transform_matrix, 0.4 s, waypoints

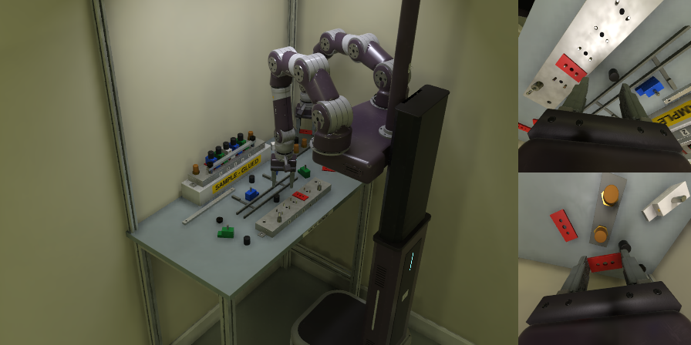R 495 -309 72, 0 0 -100, 90 44 0, 57. L 315 96 86, 2 -1 -100, 82 58 1, 56. Base. Camera -790 1575 1382, 53 -64 -56, -77 -64 0
right matrix: -0.437 0.899 0.004 0.495 0.899 0.437 0.000 -0.309 -0.002 0.003 -1.000 0.072; gripper: 0.057
left matrix: -0.577 0.817 0.025 0.315 0.817 0.577 -0.013 0.096 -0.025 0.013 -1.000 0.086; gripper: 0.056
base: 0.000 0.000 0.000

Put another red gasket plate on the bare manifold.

right matrix: -0.930 0.368 -0.008 0.428 0.368 0.930 0.002 -0.221 0.008 -0.001 -1.000 0.085; gripper: 0.047
left matrix: -0.982 0.190 0.008 0.398 0.190 0.982 -0.002 0.143 -0.008 0.000 -1.000 0.084
base: 0.000 0.000 -0.001
